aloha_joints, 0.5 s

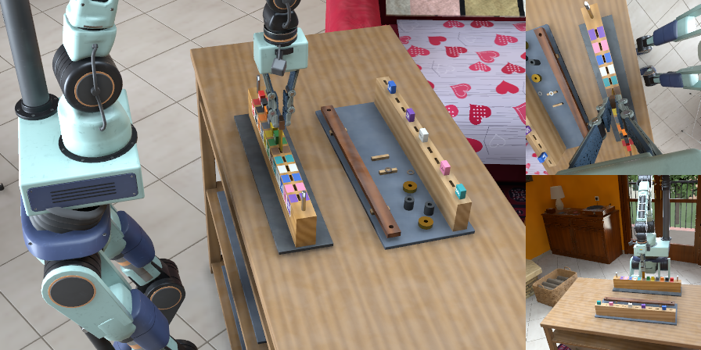R joints -10 11 -8 126 2 43 -88, 396 20 174, 0 0 -100, -100 2 0, 11. Torso joints 387. Base. Camera 57 -1341 1169, 17 76 -63, 97 -23 -1
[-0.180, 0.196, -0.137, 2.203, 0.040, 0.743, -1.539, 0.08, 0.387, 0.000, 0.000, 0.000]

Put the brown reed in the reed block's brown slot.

[-0.168, 0.274, -0.126, 2.232, 0.059, 0.635, -1.556, 0.05, 0.387, 0.000, 0.000, 0.000]
